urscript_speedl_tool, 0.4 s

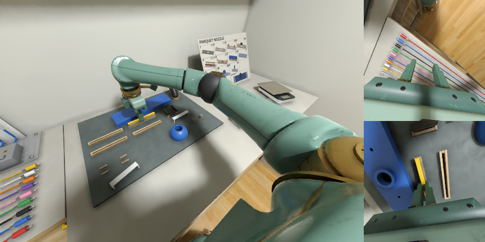R -184 367 400, 1 100 1, 60 0 -80, 7. L -470 244 -45, 0 100 1, -51 0 -86, 43. Base. Head -37 44. Camera 403, 0 70 72, 100 0 0

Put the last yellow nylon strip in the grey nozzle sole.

speedl(in_tool([0.002, 0.000, -0.036, 0.00, 0.00, 0.00]), a=5) # right
rq_move(255) # right
speedl(in_tool([0.000, 0.000, 0.000, 0.00, 0.00, 0.00]), a=5) # left
rq_move(155) # left
set_base([0.000, 0.000, 0.000])
set_head([0.00, 0.00])
